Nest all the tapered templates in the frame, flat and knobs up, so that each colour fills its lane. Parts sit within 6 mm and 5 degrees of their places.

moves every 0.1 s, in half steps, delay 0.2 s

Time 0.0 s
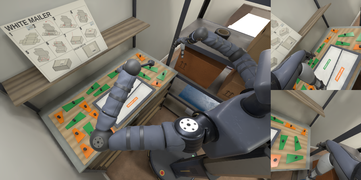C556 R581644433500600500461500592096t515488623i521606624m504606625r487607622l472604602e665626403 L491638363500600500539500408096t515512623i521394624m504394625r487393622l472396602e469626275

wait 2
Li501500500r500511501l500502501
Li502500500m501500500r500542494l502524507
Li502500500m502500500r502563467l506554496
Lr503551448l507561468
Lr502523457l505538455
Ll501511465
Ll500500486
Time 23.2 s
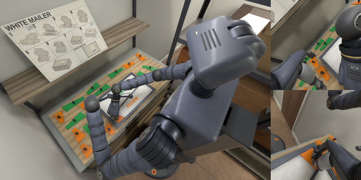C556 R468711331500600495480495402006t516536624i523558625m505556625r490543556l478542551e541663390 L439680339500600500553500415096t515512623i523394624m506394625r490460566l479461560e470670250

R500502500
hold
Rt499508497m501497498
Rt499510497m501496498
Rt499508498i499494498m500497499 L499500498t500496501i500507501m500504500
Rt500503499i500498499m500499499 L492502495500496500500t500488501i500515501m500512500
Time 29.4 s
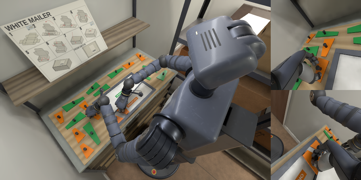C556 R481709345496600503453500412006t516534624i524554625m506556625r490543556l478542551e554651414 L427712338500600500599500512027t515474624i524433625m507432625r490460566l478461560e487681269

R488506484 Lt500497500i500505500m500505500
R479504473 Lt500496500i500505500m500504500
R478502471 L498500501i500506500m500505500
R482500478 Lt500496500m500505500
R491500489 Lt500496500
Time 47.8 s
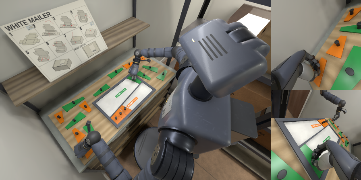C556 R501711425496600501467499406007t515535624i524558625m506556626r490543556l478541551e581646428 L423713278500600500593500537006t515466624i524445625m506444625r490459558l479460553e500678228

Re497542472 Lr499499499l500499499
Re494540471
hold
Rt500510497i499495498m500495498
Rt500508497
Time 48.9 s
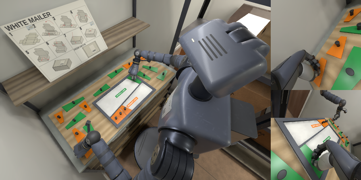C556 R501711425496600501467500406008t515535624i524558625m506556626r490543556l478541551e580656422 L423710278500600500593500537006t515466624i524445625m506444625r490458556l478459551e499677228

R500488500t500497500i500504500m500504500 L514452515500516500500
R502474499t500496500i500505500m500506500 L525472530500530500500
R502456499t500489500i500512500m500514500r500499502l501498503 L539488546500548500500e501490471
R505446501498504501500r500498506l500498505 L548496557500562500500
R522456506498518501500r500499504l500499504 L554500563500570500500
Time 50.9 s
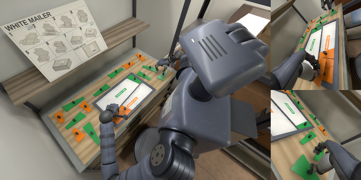C556 R564700440499600500412499547036t515521624i524572625m506573626r490540566l478539559e638653371 L472700336500600500480500402006t515466624i524445625m506443625r490458556l478459551e477667237

R522532506501518497500 L554500568500570500500
R505526501 L553500566500570500500
R500516500500502500500 L553502566500570500500
L551508563502566499500
L544514551502556499500t500488496i498505498r500499500
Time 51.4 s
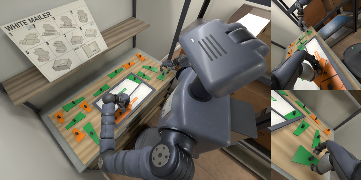C556 R570707441500600500421500562036t515521624i524572625m506573626r490540566l478539559e637656364 L487700355500600499423500436006t515466624i524445625m506444625r490458556l478459551e471663265

L529524534501538502500
L516528519501520502500
L506522506
L502514499
hold
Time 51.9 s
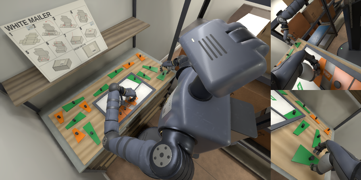C556 R570707441500600500421500562036t515521624i524572625m506573626r490540566l478539559e637656364 L495706363500600500407500463006t515465624i523445625m506443625r490457556l478459551e474661280

L499500498500500500500
hold
hold
R500512500t500505500i500496500m501494499 L500504500501508497500
R500522500 L500510500501514495500
R500526500t500505500i500496500m500494500 L500514500501510495500
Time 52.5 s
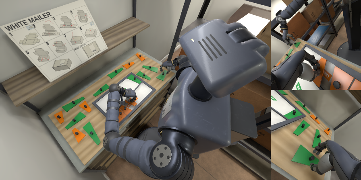C556 R570707441500600500421500562036t515522624i524572625m506573626r490540566l478539559e636657364 L495706363500600500407500464006t515465624i523445625m506443625r490457556l478459551e474661280

R498522501t500504500i500496500m500495500 L500518500
R500516500t500504500i500496500m500495500 L498516497499500498500
R500508500t500504500i500496500m500495500 L495510491
R500504500t500504500i500496500m500495500 L484504481
Rt500504500i500496500m500495500 L477502474
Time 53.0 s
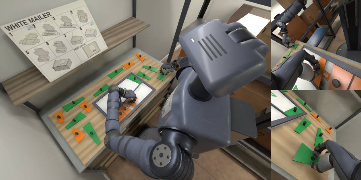C556 R570713441500600500421500562020t515529624i524565625m506563625r490540566l478539559e635658364 L494710363504600500405503469006t515465624i523445625m506443625r490457556l478459551e475662281

Rt500504500i500496500m500495500 L479502473
Rt500504500i500496500m500497500 L484500477
Rt500504500i500496500 L490502487
Rt500502499i499500500m500498499 L495502496
Rt500506498i499499499m500496498r500500499l501500499
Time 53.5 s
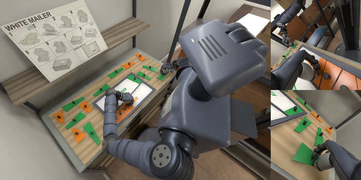C556 R570713441500600500421500562010t515534625i524560625m506558626r490540566l478539559e635658364 L490711357504600500405503469006t515465624i523445625m506443625r490457556l478459551e473662275

Rt501510496i499497498m499494497r500500497l501500497 L500500500
Ri500496499
Rr500500497
R500496500t500509498i499495499m500495498r500500497l500500498 Lt500491497i500504499m500505498
R500484500l500500498 Lt500497499i500501499m500502499
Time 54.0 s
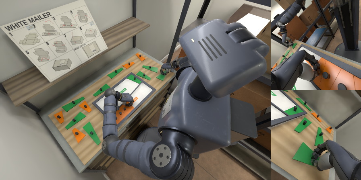C556 R570713442500600500421500562007t516536624i524560625m506556625r490540563l479539556e635658364 L489711356504600500405503469006t515465624i523445625m506443625r490457556l478459551e473662275

R500468500i499494498r500500497l500501498 L500498500t500501500i500499500m500499500
R499448498500498500500t500510497r500500497l500501498 Lt500502500i499498500m500498500
R492438495500496500500t500511496i499493497m500495498l500501498 L499496498t500503500i500497500m500497500
R470452485500484500500t500512496m500494498r500501498l500501498 L499484498t500504500i500496500m500496500
R442472477500470500500t500513496i498493498l500501498 L500468500t500512500i500485500m500487500r500502504l500501503
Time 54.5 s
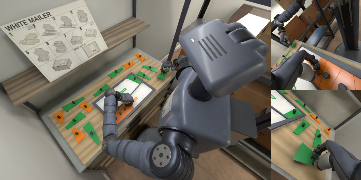C556 R570707442500600500421500561007t516536624i524560625m506555625r490540559l479540554e637656365 L489711357504600500405503469009t515467624i524443625m506442625r490457556l478459551e473662275

R409488464500452500500r500501499 L498448501t500510500r500501504
R385496455498438501500r499501499e473504584 L496438500500496500500t500506500r500502507l501502506
R374500449498432501500i499492497 L484452496500484500500l501501503
R370500447500430500500 L467472492498470501500r500500504
R369498445500430500500t501511496m500496498r500501499 L450488486498454501500r500500502l500500502
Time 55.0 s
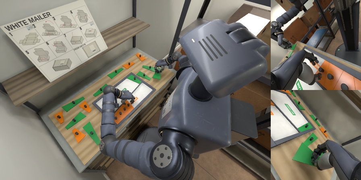C556 R547699432500600500403500524006t515537624i523560625m506555625r490541557l478542551e633654384 L489699357503600501406503467035t514478624i523428625m506428625r490459562l478461555e469659273

R369498445498432501500m500497498 L437496484498442501500r500500502
R379500449499436503500t501510497m500497499r500502499e394502600 L434502483498440501500
R387500455499440503500e387510577 L437502484498442501500r500500501l501500502
R393502457498442501500t501512496e377520555 L439500483499442503500r500500501
R394506459498444501500e366530533 L437498484499440503500
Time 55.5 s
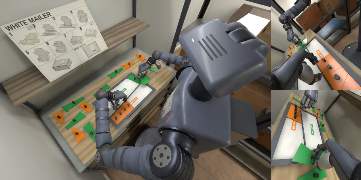C556 R513700418501600500408501461005t515537624i524560625m506554625r490543556l478542551e607654413 L473697353502600500432501427035t514478624i523428625m506428625r490460565l478461558e468661260

R405514461499452503500t502511496 L437500484500440500500
R431522471499464503500 L440500485501444502500
R462526483501480502500 L452500486499454503500
R487520494501492502500 L472498491499470503500
R500512500 L487498498501486502500
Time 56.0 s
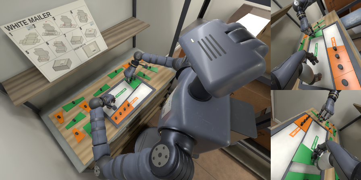C556 R490704409501600500433500426005t515537624i524560625m506554625r490543556l478542551e580661417 L456697349501600500480500402035t514478624i523428625m506428625r490460566l479461559e469662250

Rt502512496 L496500500500496500500
R500502500i498491497m500496498
L500500500500500500500
L502500499
hold
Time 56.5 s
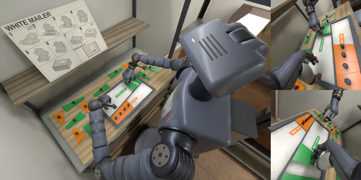C556 R489706409500600500434500425005t515537624i524560625m507554625r490543556l478542551e580662417 L453697348500600500490500400035t514478624i523428625m506428625r490460566l479461559e469662249

R500502500497502499500
R496506505494504501500
R495510508492506502500
R498516504
R501518502498502501500
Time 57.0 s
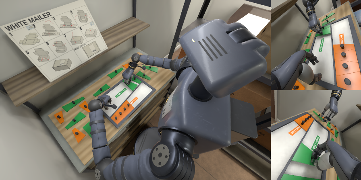C556 R488707409499600497432497426005t515537624i524560625m507554625r490543556l478542551e579663416 L453697348500600500490500400035t514478624i523428625m506428625r490460566l479461559e469662249

R505512504498500501500
R509508511
R518504522
R521500527
R520500525
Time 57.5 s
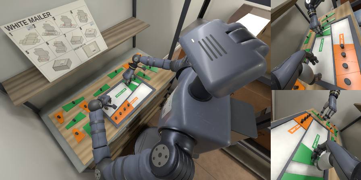C556 R489711411499600495432495427005t515537624i524560625m507554625r490543556l478542551e581663416 L453697348500600500490500400035t514478624i523428625m506428625r490460566l479461559e469662249

R516502519
R508502509m499497499
hold
R500502500
hold
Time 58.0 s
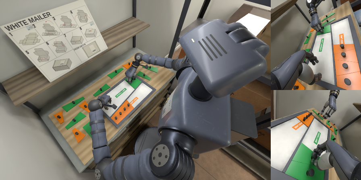C556 R493711416498600495432495427005t515537624i524560625m506554625r490543556l478542551e583661417 L453697348500600500490500400035t514478624i523428625m506428625r490460566l479461559e469662249

Rt502510497i498492497m500499499
Rt502507498
R500500500t501504499i499496499m501500500
Rt500501500i500499500m500499500
R500498500t500499500i500501500m500501500
Rt500498500i500502500m499502500
R500492500t500497500i500504500m500504500
R500478500t500493500i500507500m500511500r500499502l500499501
R500460500t500488500i500511500m500516500r500498503l500499504
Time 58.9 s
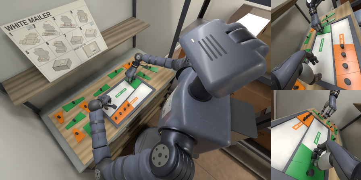C556 R493711416499600495432496427009t515535624i524562625m506555625r490543556l478542551e583661417 L453697348500600500490500400035t514478624i523428625m506428625r490460566l479461559e469662249

R502440499i500508500m500514500r500498507l500499503
R504440502t500493500i500504500m500508500r500500504l501499505
R508458505502498499500r500500502l500500503
R513478506503496498500r500500502l500500503
R515492510506498499500l500500502
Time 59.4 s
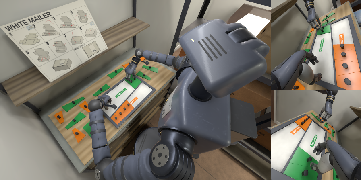C556 R494699417499600496432496427035t515522624i524573626m506573625r490542562l478540556e585657420 L453697348500600500490500400035t514478624i523428625m506428625r490460566l479461559e469662249

R514500508506498499500r500500502
R510500506r500500502
R507500503l501500501
hold
Rr500499501l501499501
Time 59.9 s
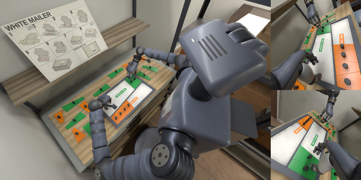C556 R497697419500600500433500426036t515522624i524573626m506573625r490541565l478540558e587655422 L453697348500600500490500400035t514478624i523428625m506428625r490460566l479461559e469662249

hold
Rr500499501
B500500496
B500500484
B500500466
L502500503 B500500450
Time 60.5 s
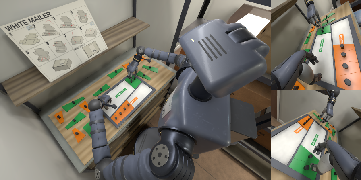C556 R499697420500600500432500427036t515522624i524573626m506573625r490540566l479539560e589655421 L454697350500600500489500401035t514478624i523428625m506428625r490460566l479461559e469662251

R505500504500500500500 B500500441
B500500440
B500500447
B500500460
B500500477
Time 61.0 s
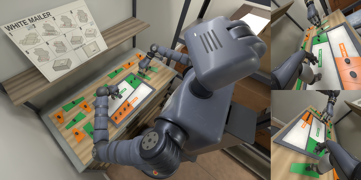C556 R526697432500600500418500442036t515522624i524573626m506573625r490540566l479539560e614654414 L468697373500600500468500405035t514478624i523428625m506428625r490460566l479461559e461662272

R496500498
R495500499
hold
L499498498
hold
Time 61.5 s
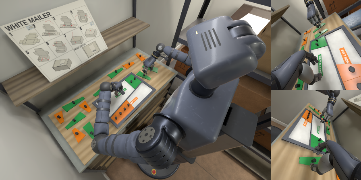C556 R531697433500600500416500446036t515521624i524573626m506573625r490540566l479539560e618655412 L470697376500600500465500406035t514478624i523428625m506428625r490460566l479461559e460662277

hold
hold
L491500496500496500500
L475500489500490500500
L443500475500478500500
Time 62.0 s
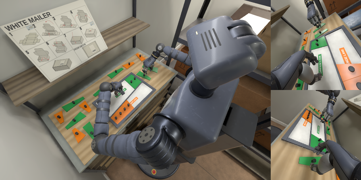C556 R531697433500600500416500446036t515521624i524573626m506573625r490540566l479539560e618655412 L469697376500600500466500406035t514478624i523428625m506428625r490460566l479461559e460662276

L415502462500466500500
L393502454500456500500
L381500450500452500500
L379502449500450500500
L380504451500450500500
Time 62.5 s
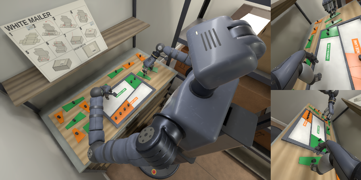C556 R531697433500600500416500446036t515521624i524573626m506573625r490540566l479539560e618655412 L446697366500600500498500400035t514478624i523428625m506428625r490460566l479461559e457661265

L381504450498452501500
L380504448498452501500
L379504449501450502500
L379504449501450502500
L380502448498450501500
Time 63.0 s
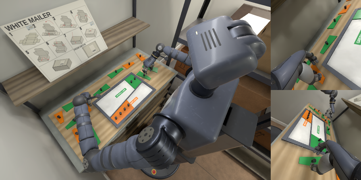C556 R531697433500600500416500446036t515521624i524573626m506573625r490540566l479539560e618655412 L412698352501600500544500410035t514478624i523428625m506428625r490460566l479461559e455658258

L380502451498450501500
L381504452499452503500
L382504451499452503500
L386508454501454502500
L398514458498458501500
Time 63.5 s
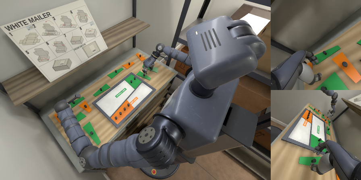C556 R531697433500600500416500446036t515521624i524573626m506573625r490540566l479539560e618655412 L379699338501600500580500440035t514478624i523428625m506428625r490460566l479461559e451653264

L430526472498470501500
L462532488499484503500
L485528495499494503500
L496516500
L500508500
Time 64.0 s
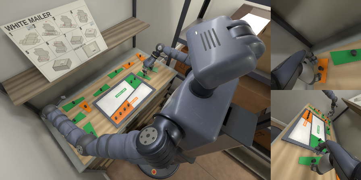C556 R531697433500600500416500446036t515521624i524573626m506573625r490540566l479539560e618655412 L362706331500600500592500461035t514478624i523428625m506428625r490460566l479461559e448648274

L501504502
hold
hold
R497500502500502500500 L501510502t501497500i500503500m500504500
R493500504500506500500 L501522502t501496500i500504500m500505500
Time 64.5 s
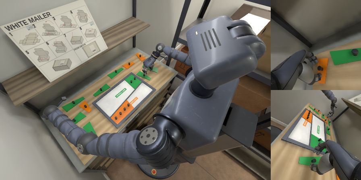C556 R531697433500600500416500446036t515521624i524573626m506573625r490540566l479539560e618655412 L362707331500600500592500461035t514478624i523428625m506428625r490460566l479461559e449649275

R483500510500512500500 L501526502i500504500
R474500515500520500500 L500522500t500497500i500504500m500505500
R474500518500522500500 L500516500t500497500i500504500m500505500
R477506516500518500500 L500510500i500504500m500505500
R485526509501512502500 Lt500497500i500504500m500505500
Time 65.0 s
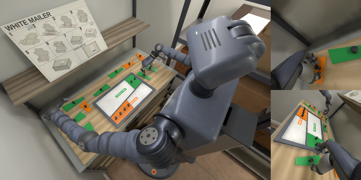C556 R526697436500600500410500457036t515521624i524573626m506573625r490540566l479539560e615656412 L362713332500600500592500461024t515473624i523434625m506435625r490460566l479461559e449649278

R495546503 Lt500497500i500504500m500505500
R500546500502502499500 Lt500497500i500504500m500505500
R500532500 Lt500497500i500504500
R500516500 Lt500497500i500504500
L500498500t500496500i500504500
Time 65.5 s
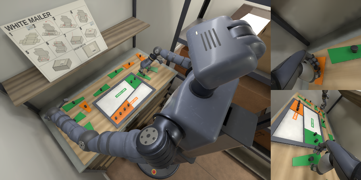C556 R524706437500600500407500463036t515521624i524573626m506573625r490540566l479539560e613659410 L362713332500600500592500461014t515470624i523439625m506442625r490460566l479461559e449649278

L500484500
L500468500t500499500i500501500m500501500
L502448499t500494498i499503499m500504498r500500498l500500499
L507438500500504500500t501488496i499505498m500507497r500500497l500500497
L527450507500516500500t501487496i499506498
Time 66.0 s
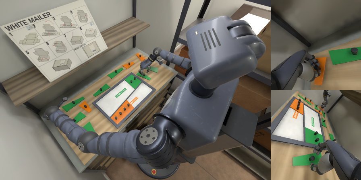C556 R524707437500600500407500463036t515521624i524573626m506573625r490540566l479539560e613660410 L362709332500600500592500461010t515467624i524442626m506443626r490460566l479461559e449649276

L553472515500532500500t501487496i499507497m500507497r500500497l501500497e505512450
L583488525499550498500r500500497e512518442
L605498531499564498500l501499498e516522441
L617502535502570499500r500500497l500500498e518520448
L619500536502572499500
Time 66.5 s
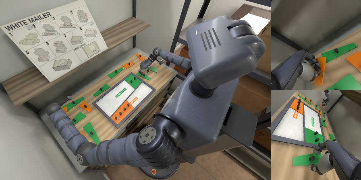C556 R524707437500600500407500463036t515521624i524573626m506573625r490540566l479539560e613660410 L376699336500600499577500436007t516466624i524443625m506444625r490460561l479461555e450651265

L619500536501572497500r500499497l500500498
L619500536501572497500
L619500536499574498500
L619500536500574500500r500499498l500499499
L620500538502572499500
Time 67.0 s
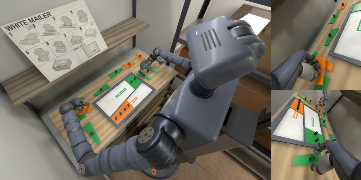C556 R524707437500600500407500463036t515521624i524573626m506573625r490540566l479539560e613660410 L409699345499600499520500402007t516466624i524443625m506444625r490459558l479460553e453655255

L620500538501572497500
L619500539501572497500r499499499l500499499
L619500539501572497500
L620500538499572498500
L619498536500572500500
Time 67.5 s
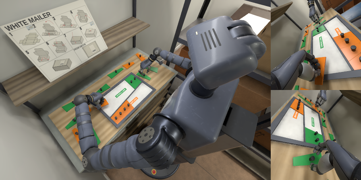C556 R524707437500600500407500463036t515521624i524573626m506573625r490540566l479539560e613660410 L445700356500600500447500415007t516466624i524443625m506444625r490458556l478459551e455658263

L618498537500572500500
L618500537499572498500
L618500537499570498500
L617500535500570500500
L613504533500568500500
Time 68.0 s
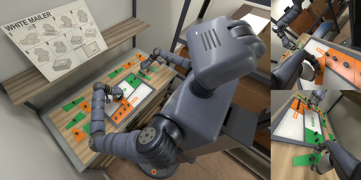C556 R524707437500600501407501463036t515521624i524573626m506573625r490540566l479539560e613660410 L478700365500600500405499468007t516466624i524443625m506444625r490457556l478458551e459659284

L604512529499562498500
L576522522501544497500
L545528513502526499500
L519524505500512500500
L504516500
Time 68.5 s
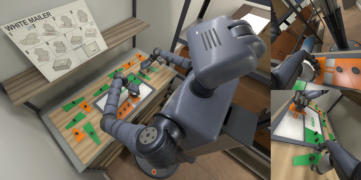C556 R524707438500600500407500463036t515521624i524573626m506573625r490540566l479539560e613660410 L501704372500600500401500517007t516466624i524443625m506444625r490457556l478458551e468659303

L499508498
hold
hold
hold
R500510500t500505500i500494500m501496500 L501504502501504497500
R500522500 L501510502499506494500
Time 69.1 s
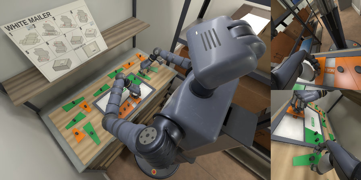C556 R524707438500600500407500463036t515521624i524573626m506573625r490540566l479539560e613660410 L502706372500600500402500518007t516466624i524443625m506444625r490457556l478458551e469659303

R499526498i500494500m500496500 L501514502497504495500
R500524500t500504500i500494500m500496500 L498518501498502497500
R500516500i500494500m500496500 L496516498
R500508500t500504500i500494500m500496500 L495510491
Rt500504500i500494500m500496500 L486504480
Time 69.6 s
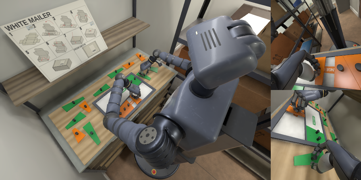C556 R524713438500600500407500463023t515527624i524564626m506567625r490540566l479539560e612662408 L502710372504600499402504521007t516466624i524443625m506444625r490457556l478458551e471660305

Rt500504500i500495500m500496500 L479502473
Rt500504500m500496500 L477500474
Rt500504500m500495500 L482500478
R500500500498500501500t500504500m500495500 L490502487
Rt500502499i499497499m500500499 L497504495
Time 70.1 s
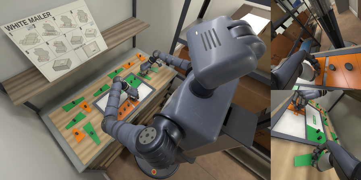C556 R524713438500600500407500463011t515533624i524557626m506561625r490540566l479539560e612662408 L498711367504600499402504521007t516466624i524443625m506444625r490457556l478458551e467661299

Rt500506498i499495499m500499499r500500498l500500499
Rt501510497i499494498m500497498r500500497l500500497
Rt501509497l501500497
Rt501509497i499495498m499495498r500500497
R500498500r500500497l501501497 Lt501490497i499504499m500505498
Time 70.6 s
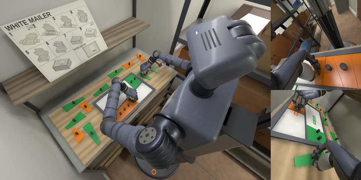C556 R524713438500600500407500463007t515535624i524555625m507560625r490540564l479539558e612662408 L497711366504600499402504521007t516466624i524444625m506445625r490457556l478458551e467661298

R500484500 L500500500t500497499i500501499m500502499
R500466500t501508498r500500497l500500498 Lt500501500i500499500m500499500
R499448498r500500497l500500498 L500498500t500502500i500498500m500498500
R494438494 L500496500t500503500i500497500m500497500
R477450477 L500486500t500504500i500496500m500496500
